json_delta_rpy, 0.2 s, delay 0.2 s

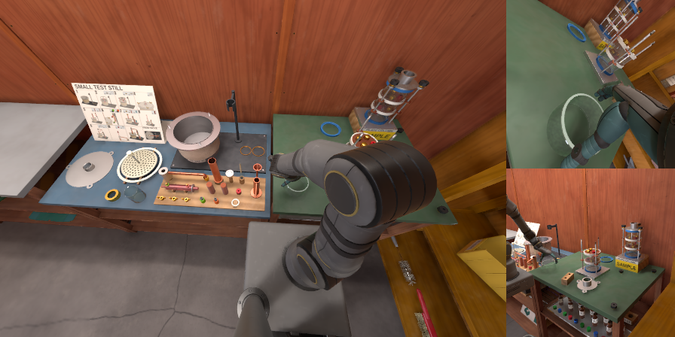R 355 4 54, 0 0 -100, 43 -90 0, 81, tips 13 -24 95, 18 101 97, 4 101 99. Base. Camera 9 163 667, 54 3 -84, 6 -100 0

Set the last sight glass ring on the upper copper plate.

{"arm": {"thumb": {"thumb_x": 0.0, "thumb_y": 2.9, "thumb_z": 0.9}, "index": {"index_x": 0.0, "index_y": -4.9, "index_z": 2.3}, "middle": {"middle_x": 0.0, "middle_y": -4.0, "middle_z": 1.3}}}
